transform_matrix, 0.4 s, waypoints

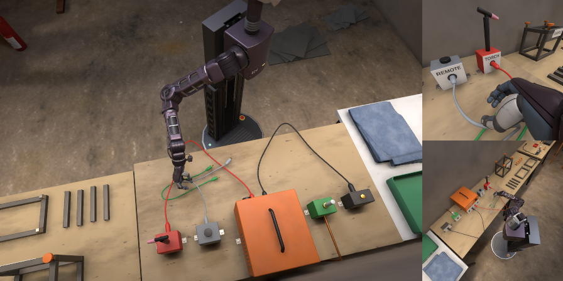R 268 -601 944, 59 20 -78, 13 -98 -15, 23, tips 13 22 105, 20 57 105, 5 57 106, -8 34 56, -18 33 50. Base. Camera 621 -721 2123, -34 27 -90, 67 74 -3
matrix: 0.796 0.132 0.591 0.268 0.015 -0.980 0.199 -0.601 0.605 -0.150 -0.782 0.944; gripper: 0.023; thumb: 0.013 0.022 0.105; index: 0.020 0.057 0.105; middle: 0.005 0.057 0.106; ring: -0.008 0.034 0.056; little: -0.018 0.033 0.050
base: 0.000 0.000 0.000

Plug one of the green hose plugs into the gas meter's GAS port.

matrix: 0.712 0.426 0.558 0.271 0.324 -0.904 0.278 -0.576 0.623 -0.018 -0.782 0.934; thumb: 0.013 0.022 0.104; index: 0.020 0.058 0.105; middle: 0.005 0.058 0.105; ring: -0.008 0.034 0.055; little: -0.018 0.033 0.051
base: -0.001 -0.001 -0.001
